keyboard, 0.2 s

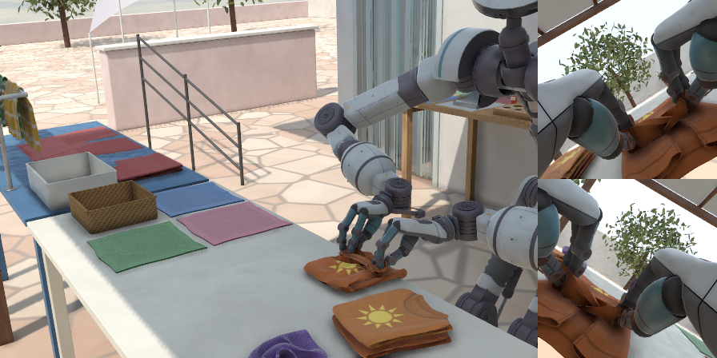R 181 700 1587, -51 71 -49, -51 -71 -49, 0, tips 21 47 154, 31 63 155, 5 64 155. L 246 700 1489, -67 71 -22, 67 71 22, 0, tips 18 -46 153, 31 -62 155, 5 -64 155. Base. Camera 747, -2 30 95, 100 5 0

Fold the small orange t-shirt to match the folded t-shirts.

R> a1 L> a1 w1 B -1 1 0.0
